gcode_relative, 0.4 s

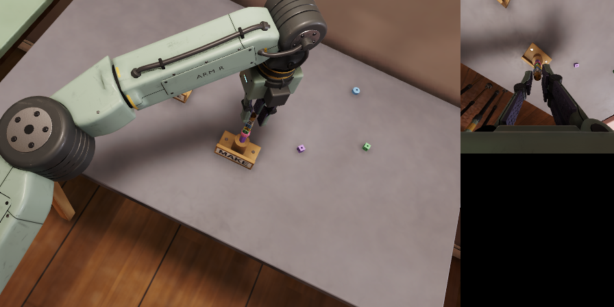R 705 -440 167, 0 0 -100, 28 -96 0, 17. Camera 310 -287 818, 42 -15 -89, 2 -98 17

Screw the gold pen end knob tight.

G91 G1 X-1.1 Y-0.3 Z0.2 A0.2 B0.1 C47.8 S17.5
